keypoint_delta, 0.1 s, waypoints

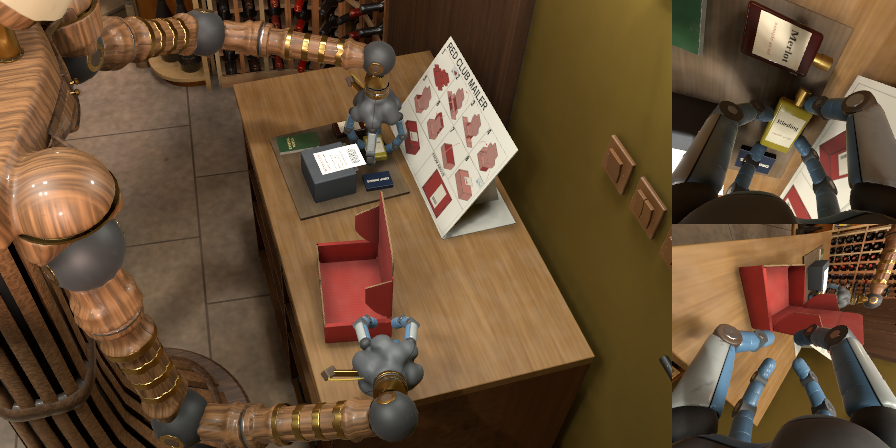R 89 1370 857, 0 50 87, 71 -61 35, 45, tips 0 -33 179, 33 0 178, 0 32 179, -33 0 179. L 94 1489 1511, 0 100 0, 16 0 99, 86, tips 0 52 178, 33 0 178, 1 -53 178, -35 0 178. Base. Camera 2329, 0 77 64, 100 0 0

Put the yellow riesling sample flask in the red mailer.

R499501499505496502498501498t500500500i501500500m500500500r500500500 L498437498498499487504499515t500489497i484500493m499516496r516500493 B500500500
